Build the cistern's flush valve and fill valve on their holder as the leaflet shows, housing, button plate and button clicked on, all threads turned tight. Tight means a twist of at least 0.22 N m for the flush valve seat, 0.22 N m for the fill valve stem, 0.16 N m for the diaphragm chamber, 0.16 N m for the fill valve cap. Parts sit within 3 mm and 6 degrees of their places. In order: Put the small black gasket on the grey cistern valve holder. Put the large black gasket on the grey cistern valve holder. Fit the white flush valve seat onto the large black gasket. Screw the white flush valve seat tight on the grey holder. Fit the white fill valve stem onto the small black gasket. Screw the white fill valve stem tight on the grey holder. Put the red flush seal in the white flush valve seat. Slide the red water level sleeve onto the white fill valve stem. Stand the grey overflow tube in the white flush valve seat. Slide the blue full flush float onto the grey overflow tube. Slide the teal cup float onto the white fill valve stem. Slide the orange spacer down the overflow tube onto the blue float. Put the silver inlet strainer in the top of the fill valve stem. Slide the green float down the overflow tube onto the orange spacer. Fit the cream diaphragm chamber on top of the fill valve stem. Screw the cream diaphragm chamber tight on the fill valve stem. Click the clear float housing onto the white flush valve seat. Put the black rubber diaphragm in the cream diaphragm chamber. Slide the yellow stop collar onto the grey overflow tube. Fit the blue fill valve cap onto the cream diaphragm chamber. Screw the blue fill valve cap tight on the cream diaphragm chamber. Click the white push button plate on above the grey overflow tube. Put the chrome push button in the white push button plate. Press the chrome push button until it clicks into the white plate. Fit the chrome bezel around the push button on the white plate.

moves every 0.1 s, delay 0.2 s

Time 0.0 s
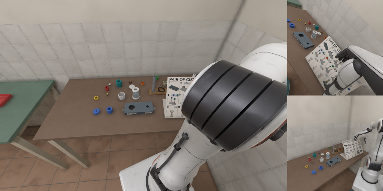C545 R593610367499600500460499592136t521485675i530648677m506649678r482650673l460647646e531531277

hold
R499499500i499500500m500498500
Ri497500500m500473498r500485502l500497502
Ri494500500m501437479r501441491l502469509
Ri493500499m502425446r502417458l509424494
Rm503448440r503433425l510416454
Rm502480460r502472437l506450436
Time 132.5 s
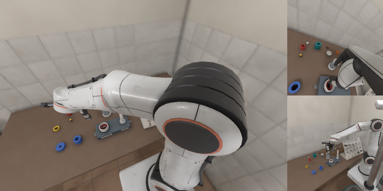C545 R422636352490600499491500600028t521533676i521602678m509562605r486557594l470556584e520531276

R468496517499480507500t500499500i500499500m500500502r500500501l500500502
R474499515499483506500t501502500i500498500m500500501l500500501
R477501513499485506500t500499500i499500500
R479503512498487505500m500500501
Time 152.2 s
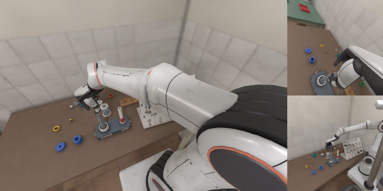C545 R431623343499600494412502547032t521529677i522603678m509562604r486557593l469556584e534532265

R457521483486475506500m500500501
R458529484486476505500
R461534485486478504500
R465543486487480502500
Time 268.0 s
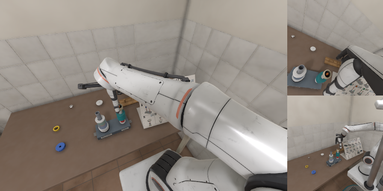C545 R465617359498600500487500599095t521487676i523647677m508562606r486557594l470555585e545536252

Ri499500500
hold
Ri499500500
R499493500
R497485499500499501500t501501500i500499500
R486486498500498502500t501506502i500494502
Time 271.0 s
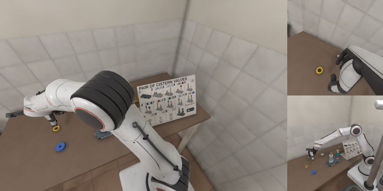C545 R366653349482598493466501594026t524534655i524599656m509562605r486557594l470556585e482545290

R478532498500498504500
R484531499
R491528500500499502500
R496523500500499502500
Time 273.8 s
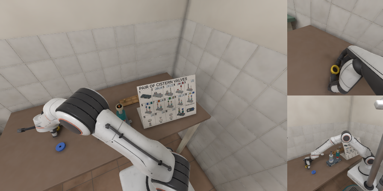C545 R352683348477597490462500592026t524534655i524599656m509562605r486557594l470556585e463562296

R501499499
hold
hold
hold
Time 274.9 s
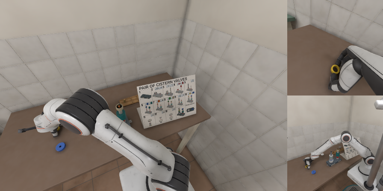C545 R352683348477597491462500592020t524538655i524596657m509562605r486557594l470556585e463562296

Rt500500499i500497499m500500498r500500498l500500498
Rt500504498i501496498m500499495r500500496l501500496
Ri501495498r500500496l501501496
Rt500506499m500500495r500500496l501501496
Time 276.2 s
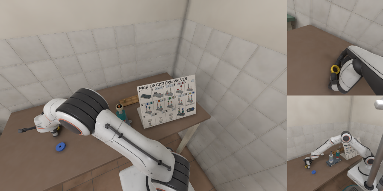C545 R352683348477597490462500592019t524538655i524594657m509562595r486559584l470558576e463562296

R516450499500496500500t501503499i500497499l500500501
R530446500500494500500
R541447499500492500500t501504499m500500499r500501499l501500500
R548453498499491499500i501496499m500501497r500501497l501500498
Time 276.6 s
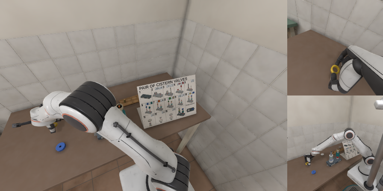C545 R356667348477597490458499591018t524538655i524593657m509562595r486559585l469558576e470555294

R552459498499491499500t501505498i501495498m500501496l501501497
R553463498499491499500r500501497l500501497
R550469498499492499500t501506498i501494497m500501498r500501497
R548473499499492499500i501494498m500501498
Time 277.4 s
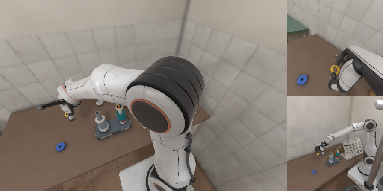C545 R397637346479597485438498578018t524539654i525593656m509564589r486561580l469559573e510533283

R552481499499491499500
R555482499499491499500
R554486498499490499500
R550492498499490499500
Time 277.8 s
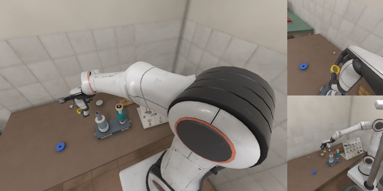C545 R418629346481597483429498570018t524539654i525593656m509564589r486561580l469559573e525531273

R534505499499493498500
R518514500498495498500
R507512501
Rt500505499
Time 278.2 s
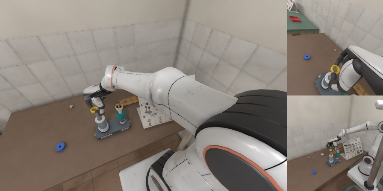C545 R435628345483597481421498562018t524539654i525593656m509564589r486561580l469559573e533532263

R501500500500500499500t500506499
Rt500504499i500496499
R501500500t500503499i500497499m500499502r500500501l501500501
R501502500m500499503r500499502l501499502
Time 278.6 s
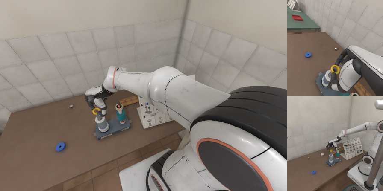C545 R436630345485597480420500560018t524539655i525593656m509564589r486561580l469559573e532532264

R501505501m500499504r500499503l501499503
R500506501t501503499m500499503
R500505500
R501505500
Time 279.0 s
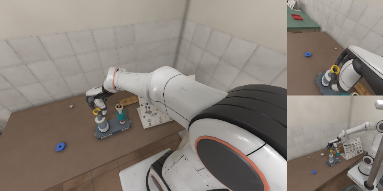C545 R436631345485597480420500560018t524538655i524593657m509563593r486559583l469558575e531532265

R501505500
R501505500
R501504500m500500501r500500501l501500501
R501502500
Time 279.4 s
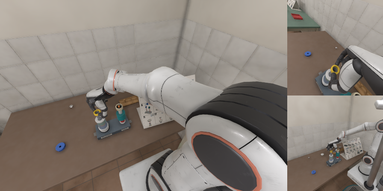C545 R436634345485597480420500560018t524538654i524593657m509562594r486560583l469558576e530531266

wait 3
R501500500
hold
R500501500
hold
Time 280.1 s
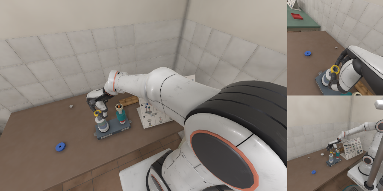C545 R436635345485597480420500560018t524538654i524593657m509562595r486560584l470558576e530531266

hold
hold
R501510499
R501520499
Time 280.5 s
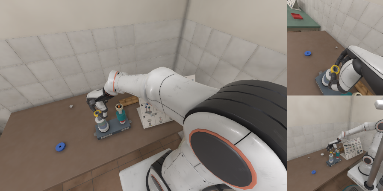C545 R436635345485597480420500560018t524538654i524593657m509562595r486560584l470558576e530531267

R501523500
R501519501500500500500
R501514500t500504499i501496498m500500499r499500499l500500499
R501510499t500503500i501497499
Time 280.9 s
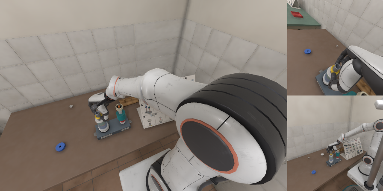C545 R436643345485597480420500560018t524538654i524593657m509562595r486560584l470558576e528531270

R500504499t500501500i500499500r500500499
R500501500500499500500t500499500i499501500m500500501r501500501l501500501
Ri499502500
Rt500498500i500502500
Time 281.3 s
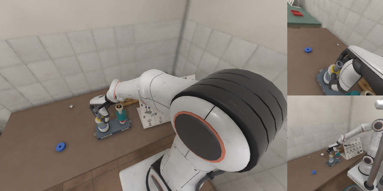C545 R436647345485597480420500560019t524538655i524593657m509562594r486559583l469558576e526531272

Rt500497500i500502500
Rt500495500i500505500m500500502r500500501l500500501
Rt500497500m500499506r499499503l500498503
Rm500499507l501497504
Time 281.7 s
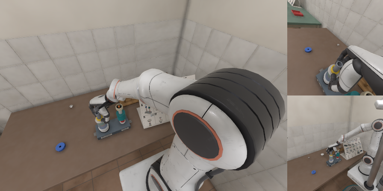C545 R436647345486597479420501559023t524535655i524596657m509562595r487559585l470558577e526531272

R501497500m500500506r499500503l501498504
R501485500500497500500m500500504r500500503
R501472500500493500500r500500503l500500503
R501467500500488500500t499501500m500500502r500500503
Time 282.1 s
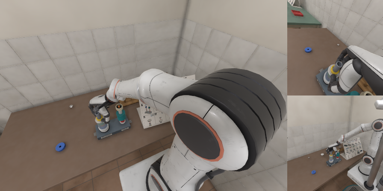C545 R436646345486597479419501559027t524533655i524600657m509562603r486559589l470555581e526531272

R500467501500483500500l500500502
R500472501499483500500r500499502
R500477501499486500500
R500483501499489500500r500499501
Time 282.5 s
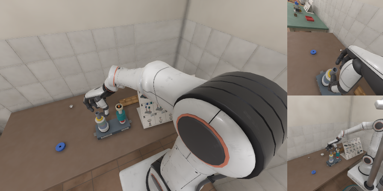C545 R436632345490597478409500542026t523533655i524600657m509562605r486559592l470555584e527531271

R500488500499492500500
R501494500
hold
hold
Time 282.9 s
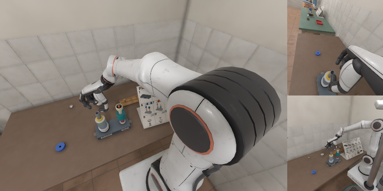C545 R436626345493597476404500529026t523533655i524600657m509562605r486557593l470555584e525531273

hold
Rt500499501i499501502
Rt501492511i498511513
Rt501476520i497529520
Rt500461518i499539515
Rt501463508i501531505
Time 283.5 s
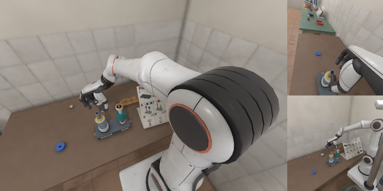C545 R436626345493597476404500529031t523531659i522604663m509562605r486557593l470555584e525531274

Rt498479500i501512499
Rt498492499i500505499
Rt498497499
hold
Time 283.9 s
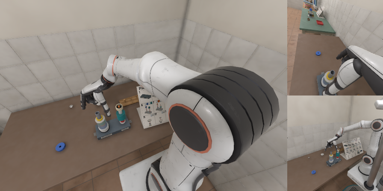C545 R436626345493597476404500529095t524488676i522645677m509562605r486557593l470555584e525531274

hold
R498489498501498500500
R492481496501497500500t500507501i500496501
R478487490503494499500t500513501i500491501
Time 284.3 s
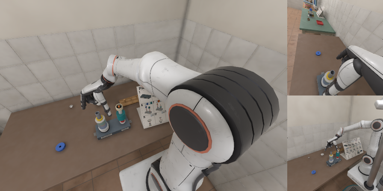C545 R436626345493597476404500529098t522485675i521646677m509562605r486557593l470555584e525531274

R464501483504491499500t500515501i500489501
R457511479505490499500t499513500i500491499
R456515478505490500500t499512500i500491499
R458518478504490501500t500513500i500490500
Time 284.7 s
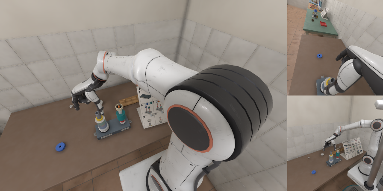C545 R427621341496598479402500520079t522498677i522636679m509562605r486557593l470555584e523531275

R458521479504491501500t500512500i500488500
R458524480505491502500t500511500i500488500
R459525480505492502500t500509500i500489500
R461527480504492502500t500499500i500499500
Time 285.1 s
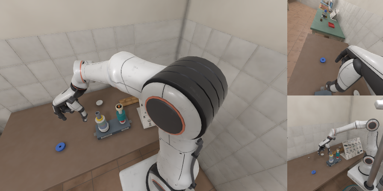C545 R408629332501599486400502505057t521514677i522622678m509562606r486557593l470555584e515532282

R463529481504492503500t500503500i500496500m500500498r500500499l501501499
R465531482504492503500t499500500m500501500r500500501l501500500
R467533483504493503500t500504500i500495500r500500501
R471537485503493503500t500501500i500499500m500500501l500500501
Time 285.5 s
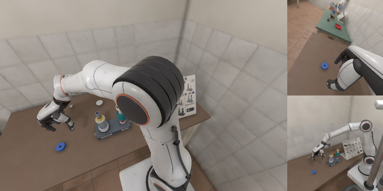C545 R391641324502600492400501492047t521519677i522614678m509562605r486557593l470555584e502535287

R476538487503494502500t501505500i500496500m500499499r500500499l500500499
R483537491502495502500t500502500i500498500m500499500r500499500l500501500
R490533494502497503500t500502500i500498500r500499500
R497528498501498502500m500500501r500500501l500500501
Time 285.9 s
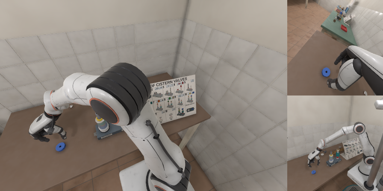C545 R378657318502600497402501481041t521523677i522609678m509562605r486557594l470555584e489541291

R500521499
R501511500
hold
hold
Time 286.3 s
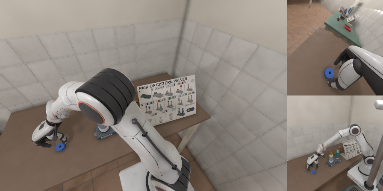C545 R375669317500600499403500477038t521525677i522608678m509561606r486557594l469555585e482546294

hold
R501509500501500501500
R501517501t500504500i500497500
R501518500t500506500i500495500
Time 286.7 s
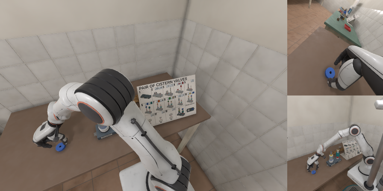C545 R375670317500600499403500477038t521525677i522608678m509561606r486557594l469555585e481546294

R501512500i500495500
R502506500t500505500i500495500
R502502499500501500500t500505500i500495500
Ri499495500
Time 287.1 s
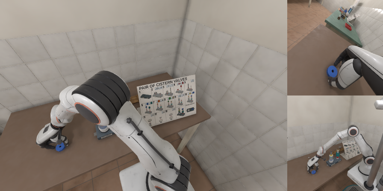C545 R374677317499600500403499477031t521530677i522604678m509561606r486557594l469555585e479548295

Rt500501500i499499500
Rt500504499i500495499m500500499r500500498l501500499
R501499500t501508498i501492498m500500496r500500496l501501496
R501496500t501510498i501490498m500499495r500500496
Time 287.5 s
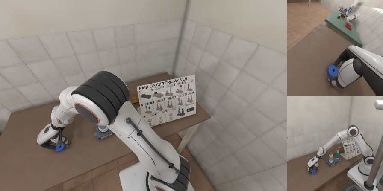C545 R374678317499600500402499478027t521533677i521601678m509561606r486557594l469555585e478548295

R501482500m500500495r500500496l501501496
R502465500500499501500t501510498i501490498m500500495r500500496l501501496
R505449502500497501500m500500495r500500496
R511441504500496500500m500500496r500501496l500501497
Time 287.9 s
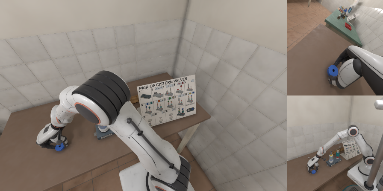C545 R375675317499600500402499478025t521534676i521599678m509561600r486557590l470557581e480547295

R518439508500495499500m500500496r500501496l500501497
R526440512500493499500m500500496r499501496l500501497
R534446515500491499500
R541450518499490498500m500501497r499501497l500501497
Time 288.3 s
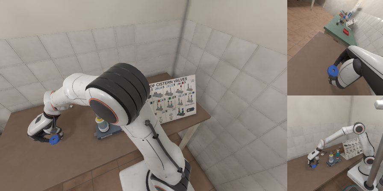C545 R379651319498600500404498473025t521534676i521599678m509561594r486557584l470558576e492540291

R546458521499489498500
R551464524499488498500m500502498r500502498
R555470524499488498500
R557475525499487498500
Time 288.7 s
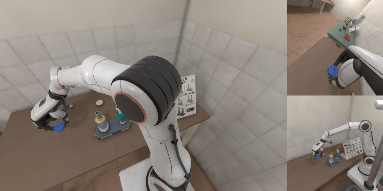C545 R395630326497600501409498459025t521534676i521599678m509562590r486558580l469559573e505535288

R558481526499487497500t500509498r500502499
R559485527499487497500
R560490526499487497500
R562493527500486497500
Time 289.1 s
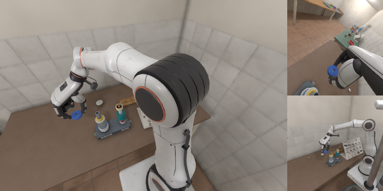C545 R418619337496600501418497443026t521534676i521599678m509564589r486560579l469559572e513533286

R561497527500486497500
R559502527499486497500
R555507525499486497500
R548512521499487497500
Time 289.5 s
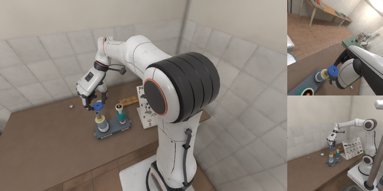C545 R444616349496600501431498428026t520534676i521599678m509564589r486561579l469559572e516533288

R532517513499491496500
R516520506499494497500
R506514502
R502505500500499498500
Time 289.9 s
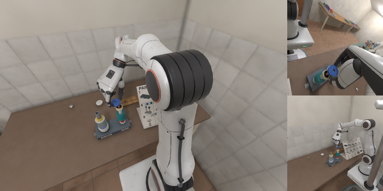C545 R463621357496600500444498417026t520534676i521599678m509564589r486561579l469559572e516534295

hold
hold
hold
R501502499500500499500
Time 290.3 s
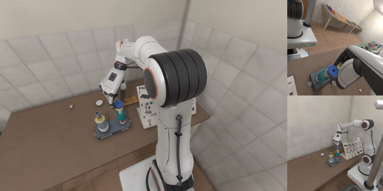C545 R464625358498600499446499416026t520534676i521599678m509564589r486561579l469559572e516535297

R501504499500500498500
R501505499t502510498
R501505499
R501505499
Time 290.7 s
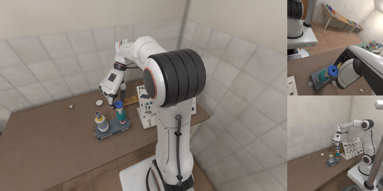C545 R464626358500600499446499416026t520534676i521599678m509564589r486561579l469559572e515535297

R501505499
R501505499
R501499499
hold
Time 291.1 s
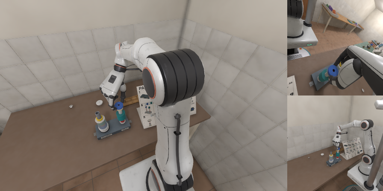C545 R464628358500600499446500416026t521534676i521599678m509564589r486561579l469559572e515535298

R501500500
hold
hold
hold
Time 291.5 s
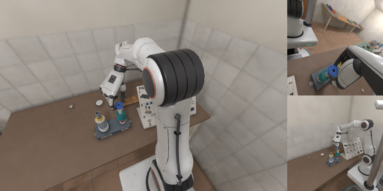C545 R464628358500600499446500416026t521534676i521599678m509564589r486561579l469559572e515535298

R502500500500522500500
R502500500501545500500
R502500499501553500500
R502500499502552501500
R502499499502548501500
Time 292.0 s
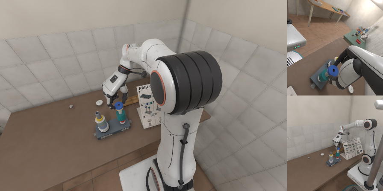C545 R464628358501600498416500445025t521534676i521599678m509564589r486561579l469559572e519533292

R502499499502544501500
R502500499502540501500
R502499499503534500500
R502499499503528500500
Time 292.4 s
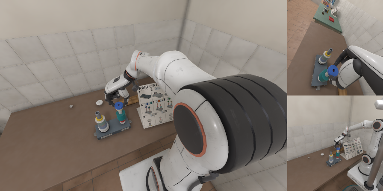C545 R464628358500600497401501511025t521535676i521599678m509564589r486561579l469559572e526531271

R501499499502525500500
R501499499501525500500
R501499499502524500500
R501499499502521500500
